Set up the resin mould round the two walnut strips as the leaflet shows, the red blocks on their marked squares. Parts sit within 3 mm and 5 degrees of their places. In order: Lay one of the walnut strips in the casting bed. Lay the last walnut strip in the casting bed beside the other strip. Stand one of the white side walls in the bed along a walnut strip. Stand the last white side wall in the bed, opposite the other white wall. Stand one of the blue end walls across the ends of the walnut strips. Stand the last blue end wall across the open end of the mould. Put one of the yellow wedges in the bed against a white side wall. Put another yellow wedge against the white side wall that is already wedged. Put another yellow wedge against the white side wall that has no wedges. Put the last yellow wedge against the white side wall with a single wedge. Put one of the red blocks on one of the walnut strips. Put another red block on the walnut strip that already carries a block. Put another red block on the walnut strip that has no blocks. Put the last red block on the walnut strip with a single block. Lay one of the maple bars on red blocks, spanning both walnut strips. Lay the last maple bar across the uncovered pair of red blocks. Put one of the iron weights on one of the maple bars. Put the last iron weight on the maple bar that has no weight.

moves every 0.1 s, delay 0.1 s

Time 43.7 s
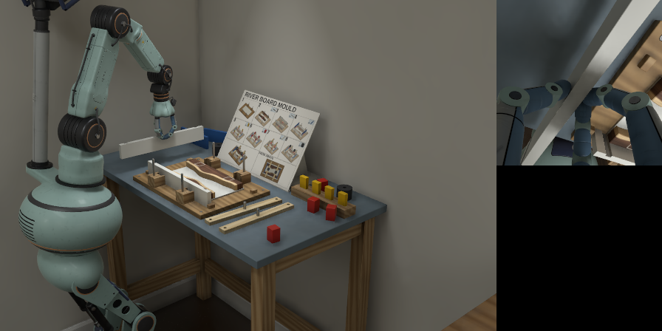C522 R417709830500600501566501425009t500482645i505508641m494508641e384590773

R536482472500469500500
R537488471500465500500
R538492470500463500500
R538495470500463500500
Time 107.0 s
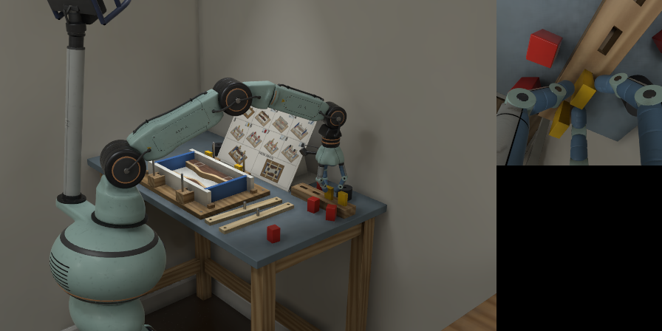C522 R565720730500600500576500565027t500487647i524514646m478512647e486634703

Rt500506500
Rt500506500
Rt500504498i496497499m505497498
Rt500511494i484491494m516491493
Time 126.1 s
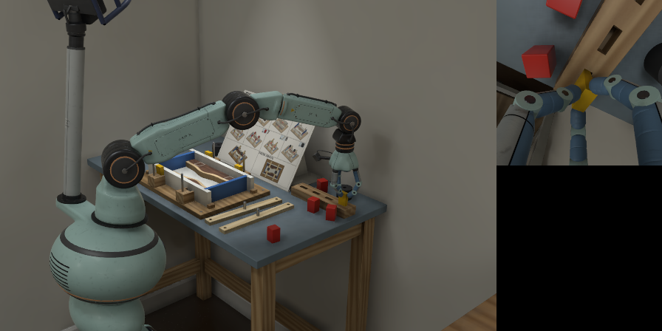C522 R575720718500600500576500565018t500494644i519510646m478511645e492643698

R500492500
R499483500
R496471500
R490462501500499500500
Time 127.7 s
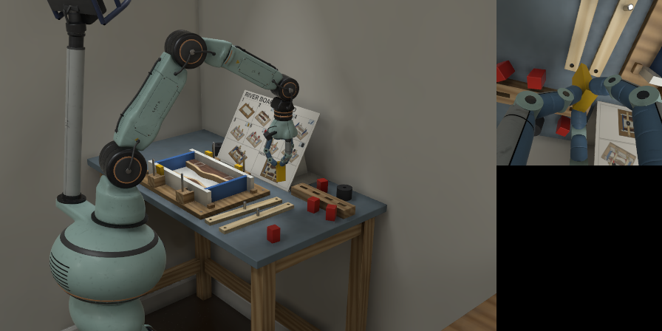C522 R520697727499600499443501582017t500495644i519510645m479512645e448594696

R453499508499456502500
R452499508499455502500
R452499508499455501500t501513492i472489484m527489485
R452498507499455501500
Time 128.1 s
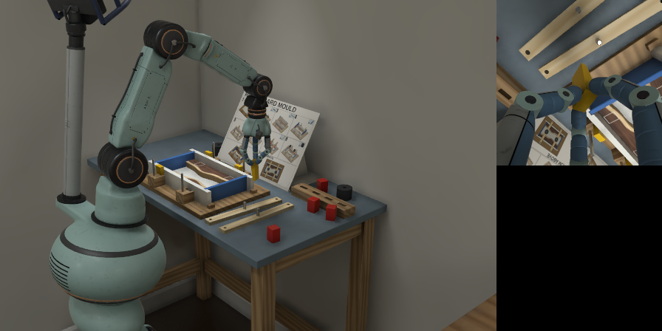C522 R499696730499600496404500528017t500495644i519510645m479512645e435588692

R452498507499455501500
R451499508499455500500
R446499509499458500500
R441500509499464501500
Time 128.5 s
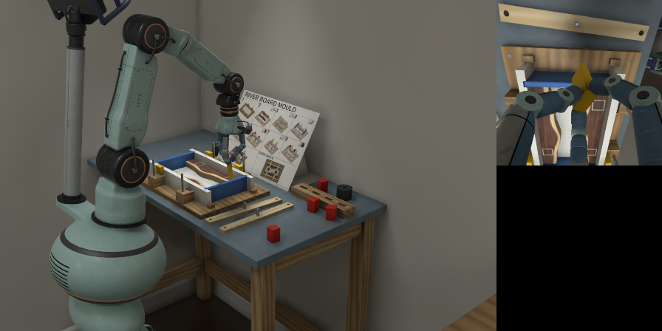C522 R478696733503600495407501462017t500495644i518510645m479512645e422584686

R438504509500476501500
R442509509500488501500
R455517507500496501500
R471522505
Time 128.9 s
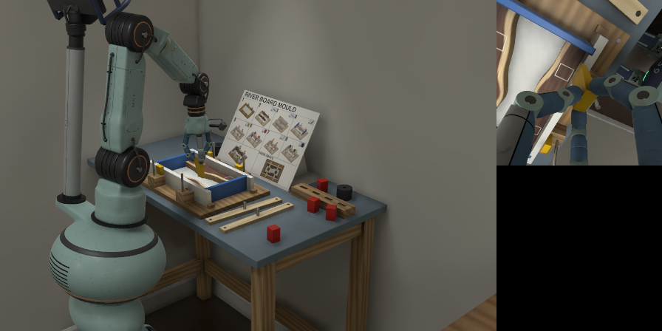C522 R453698737505600495424501435017t500495644i518510645m479512645e417583680

R486520503t501512493i471489483
R495515502
R499509500t501510494i474491485m525491487
R500504500t501506497i478493489m521494491
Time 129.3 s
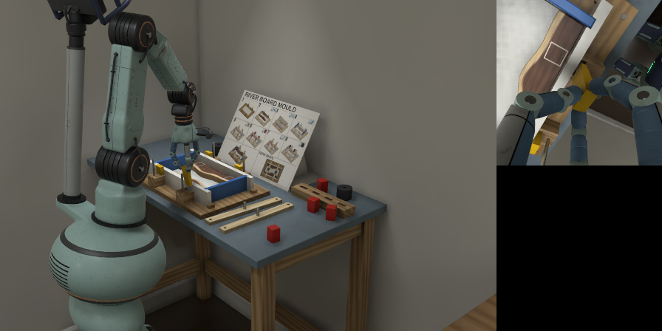C522 R447706738504600495424500436017t500495644i518510645m479512645e419583684

Rt501506497
Rt501506497
Rt501506497
hold
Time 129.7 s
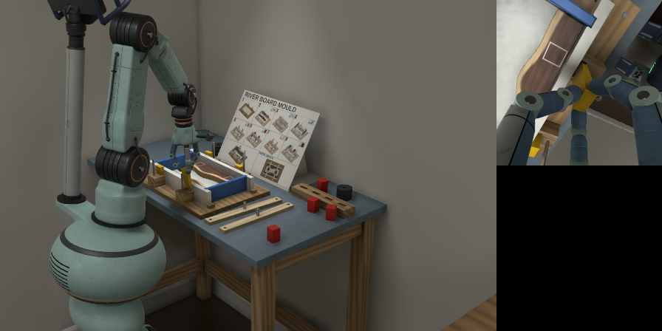C522 R447707738504600495423500436018t500494645i519510646m479512646e419583685

hold
R502502501500500501500t501506497i477493489m521494490
R503504501499500502500t501506497
R503505502498500503500t501506497
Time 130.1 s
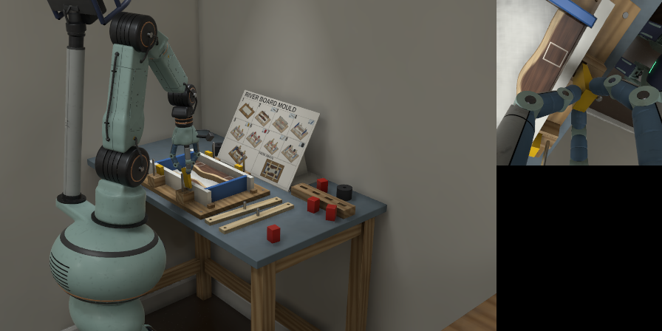C522 R448707738503600495423499436018t500494645i519510646m479512646e420584686

R502504502t501506497i477493488
R501503501t501506497
R500503500t501506497
R499502500t501506497
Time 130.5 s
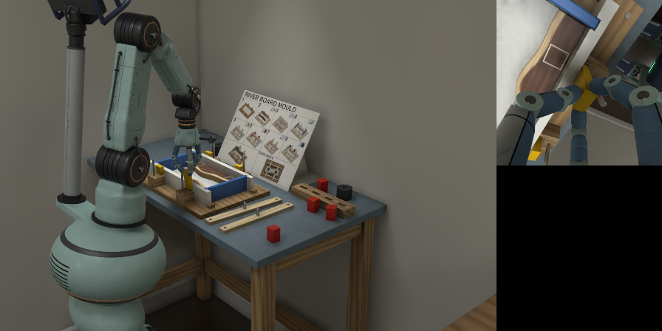C522 R448709739501600493424496436018t500494645i519510646m479512646e421584688

R499502501t501506497
R500502500t501506497
R501504499501500501500t501506497
R501505498502500502500t501506497i476493488
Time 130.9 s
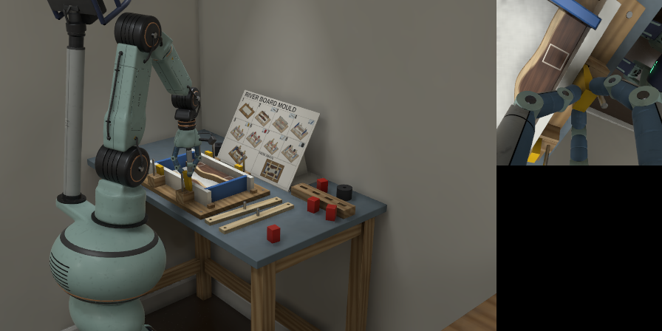C522 R448710739501600493424496436018t500494645i519510646m479512646e422585689

R501505498503500503500t501506497m522494490
R501505498503500502500t501506497
R502505498503500502500t501505497
R502505499t501505497
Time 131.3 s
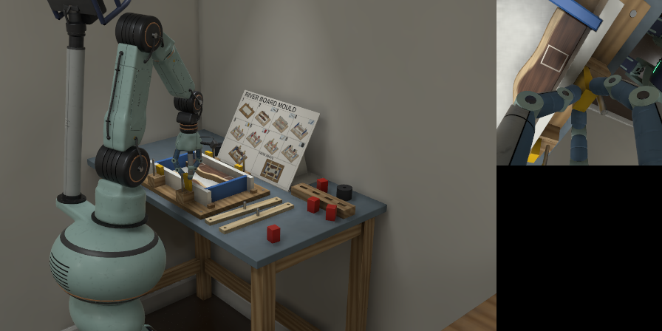C522 R448712738498600497424496436018t500494645i519510646m479512646e422585689

R501506500t501505497
R500506500t501505498
R500506500t501505498
R500505500t501505498
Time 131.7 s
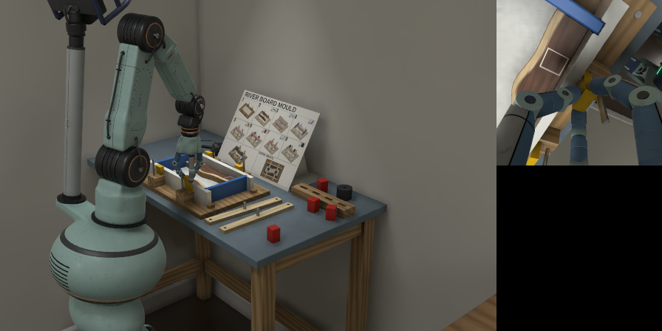C522 R449715738497600499424496435018t500494645i519510646m479512646e424585691

R501505501t501505497
R501506501t501505497
R500506500t501505497
R500505500t501505497
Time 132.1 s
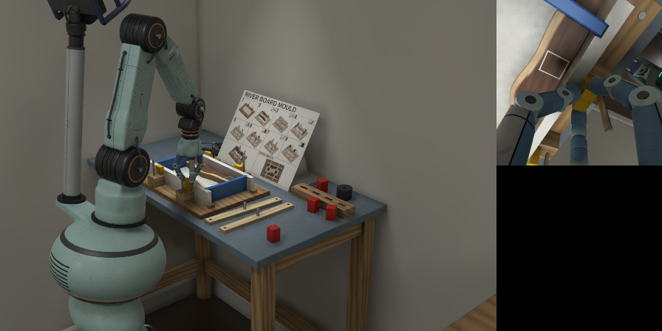C522 R449717738497600498424496435018t500494645i519510646m479512646e425586693

Rt501505497
Rt501506497i473492486m524492488
Rt501508496i471491483m526491486
Rt501510495i469489481m529489484
Rt501507497i479491489m520492491
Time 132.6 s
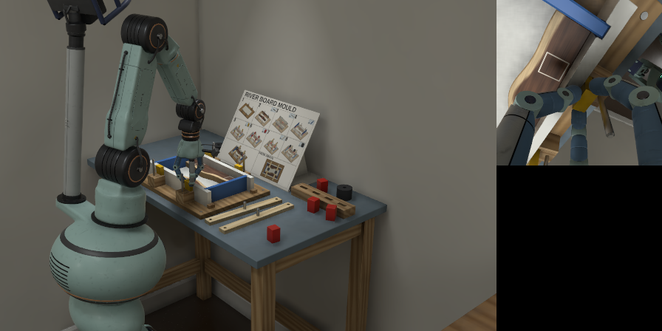C522 R449718738497600499424496435018t500495644i518510646m479512645e425586694

R500499500t500501499i495498498m505498498
R500498500t500498500i501501500m499501500
R500496500t500496500i503502500m497502500
R501491499t500491500i505504500m495504500
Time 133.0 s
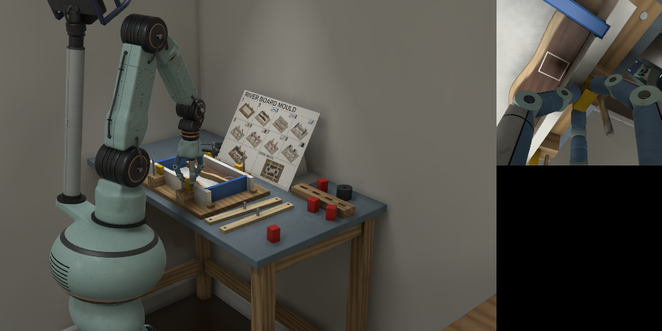C522 R449717738497600499424496435023t500492645i521511646m476513646e425586693

R503483498t500472501i517511500m483511500
R509477496500501500500t500467502i522513501m478513501
R522478492500503500500t500474501i514509500m485509500
R535484487500508500500i505503500m496502500
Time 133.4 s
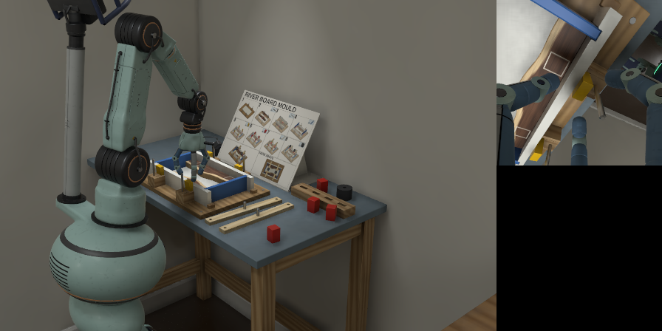C522 R454709736497600499422497437073t500460647i539522647m458524647e422584687

R547494483500518500500t500495500m503498500
R554503479499527499500
R556509475499533499500
R553511470500537499500
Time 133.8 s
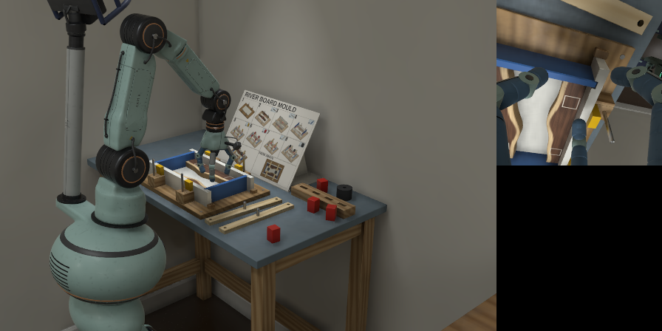C522 R475708728496600500405496469075t500455647i539523647m460523647e428586689

R550512464499539498500
R546512458499539498500
R541512454499538498500
R538512451498538498500
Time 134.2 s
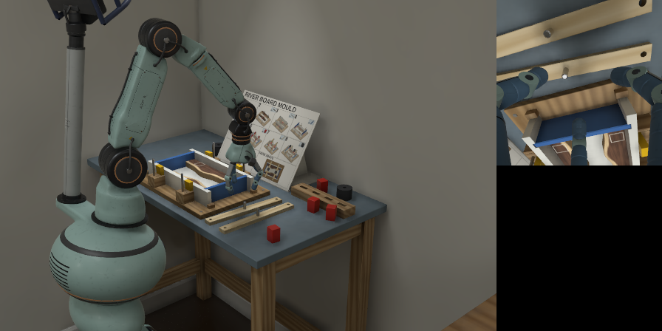C522 R495713710498600502403497525074t500455647i539522647m460523647e439589689

R534512448498539499500
R530512447499537499500
R528512446498534499500
R526511450498529499500
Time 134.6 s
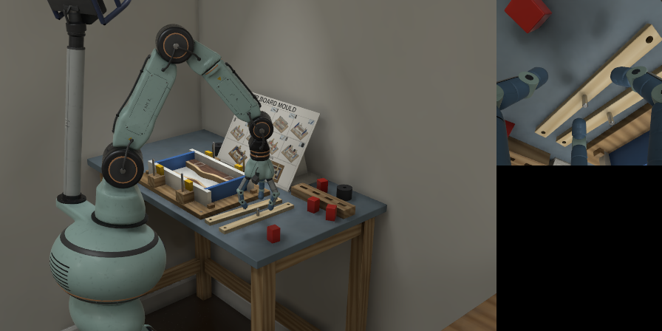C522 R509718688499600501430499571074t500455647i539522647m460523647e449593684

R522510458499520499500
R517507468499511499500
R511505479
R506503487
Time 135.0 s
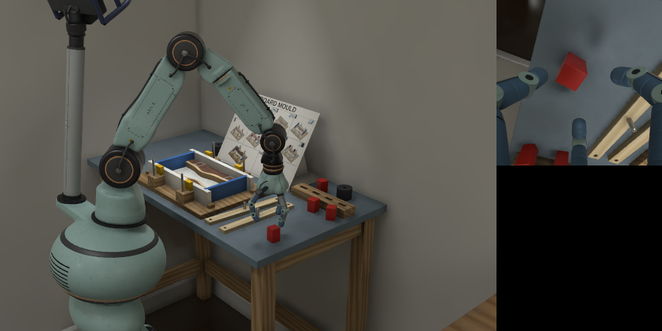C522 R516721673500600501446499584074t500455647i539522647m460523647e456596680

R503501494
R501500498
hold
hold
R500508500t500508500i493496500m507496500
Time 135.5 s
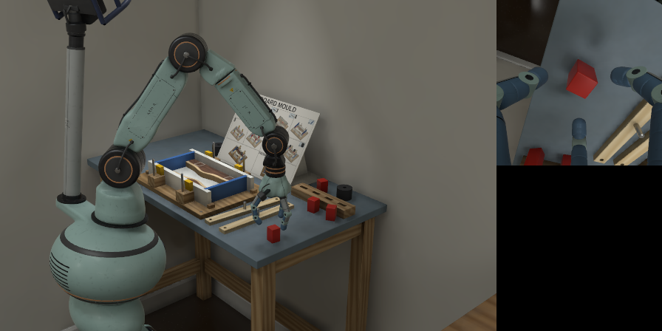C522 R517721671500600500446500584074t500455647i539522647m460523647e457596679

R500514500t500512500i490494500m511494500
R500516500t500512500i489494500m511494500
R501513500t500512500i489494500m511494500
R500508500t500512500i489494500m511494500
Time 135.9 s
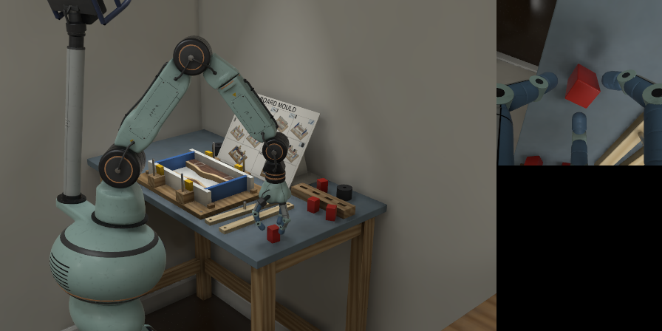C522 R517727671500600500446500584048t500469647i528516647m472516647e461599679

Rt500512500i489494500m511494500
Rt500506500i495497500m506497500
Rt500503498i495497497m505497497
Rt500505497i490495495m510495495
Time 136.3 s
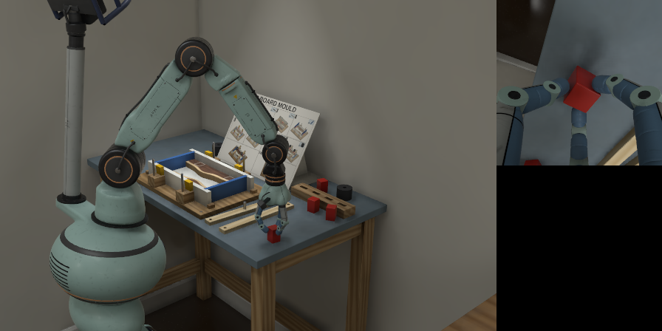C522 R517728671500600500446500584030t500479646i521511647m479512647e461599679

Rt500508495i485492492m515492492
hold
Rt500507497i486494493
Rm514494494
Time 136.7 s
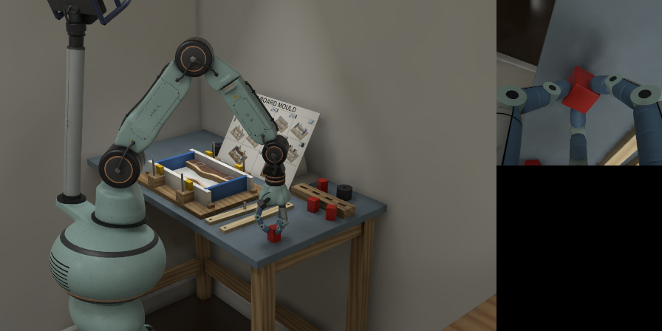C522 R517728671500600500446500584027t500481644i520510646m480510646e461599679

Ri486495494
R500499500
R498494502
R495488506
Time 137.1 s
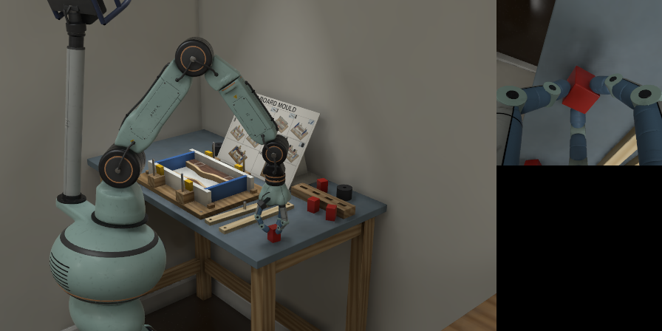C522 R517727672500600500446500584027t500481645i520510645m479510646e460599679

R487484516
R478483527500498500500
R470482537500491500500
R464483544501482501500
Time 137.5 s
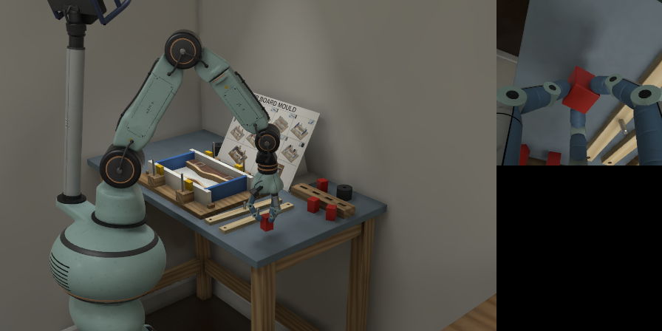C522 R508720682501600500441501581027t500481645i520510645m479510646e450593683

R461484547501470501500
R461485547501461501500t500505498m515496493
R460486548501456501500
R460486548500455501500i485496494
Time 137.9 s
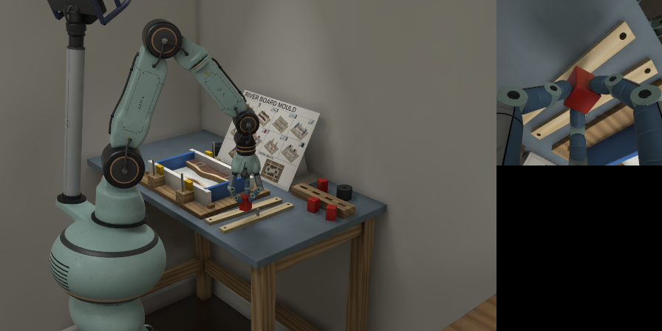C522 R492713703500600500408500540026t500482644i520509645m480510645e435587687

R460486549501455501500m515496494
R460486549501456501500
R461487548501455501500
R461488548501457501500
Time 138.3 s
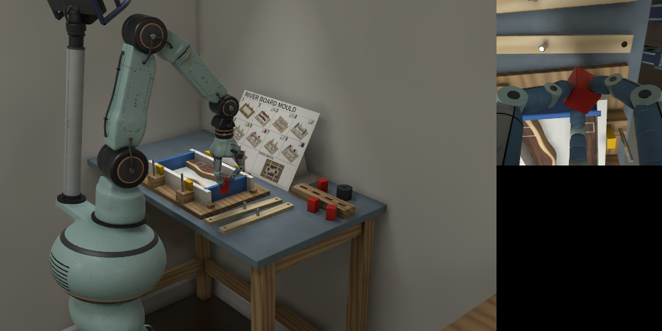C522 R475707723500600500403500475026t500482644i520509645m480510646e425585686

R462492548501464501500
R463497545500472502500
R471506536500483501500
R480513525501493501500m516497494
